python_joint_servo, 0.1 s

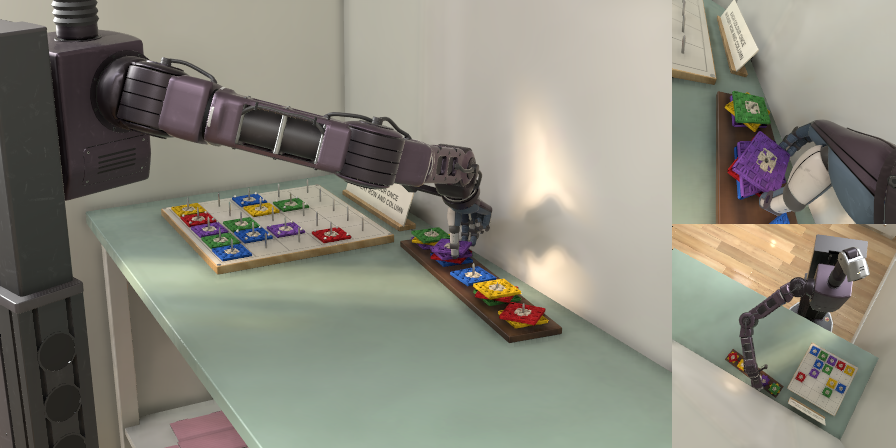R joints 68 54 -85 70 83 -36 -2, 596 -305 45, 0 1 -100, 95 31 0, 55, tips 12 5 104, 20 72 105, 5 73 105, -8 34 51, -18 33 46. Torso joints 669. Base. Camera -774 -1384 717, 66 67 -34, 71 -70 -1
arm.servo_j([1.183, 0.934, -1.487, 1.226, 1.451, -0.633, -0.027])
arm.gripper.move(0.055)
arm.move_thumb(0.012, 0.005, 0.104)
arm.move_index(0.020, 0.072, 0.105)
arm.move_middle(0.005, 0.073, 0.105)
arm.move_ring(-0.008, 0.034, 0.051)
arm.move_little(-0.018, 0.033, 0.046)
torso.move(0.669)
base.move(0.000, 0.000, 0.000)

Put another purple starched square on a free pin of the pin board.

arm.servo_j([1.222, 0.949, -1.520, 1.253, 1.457, -0.641, -0.005])
arm.gripper.move(0.040)
arm.move_thumb(0.013, 0.012, 0.104)
arm.move_index(0.020, 0.068, 0.105)
arm.move_middle(0.005, 0.071, 0.105)
arm.move_ring(-0.008, 0.035, 0.049)
arm.move_little(-0.018, 0.034, 0.045)
torso.move(0.670)
